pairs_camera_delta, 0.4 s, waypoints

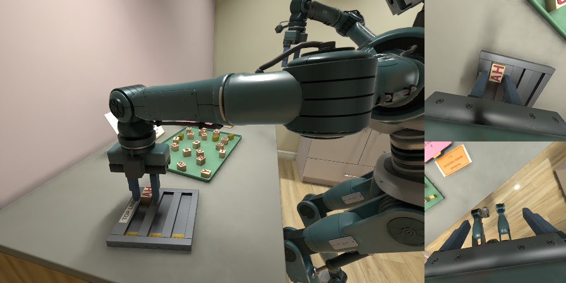R 333 -334 859, -3 90 43, 64 -32 70, 110. L -149 120 451, -3 90 43, 100 4 -1, 33. Base. Camera 338, 3 -90 -43

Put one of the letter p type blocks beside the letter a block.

L: position x=+0 y=-26 z=-3 rotation rx=+0.0 ry=-2.1 rz=-0.8 | base forward=+0 left=+0 turn_left=+0.0
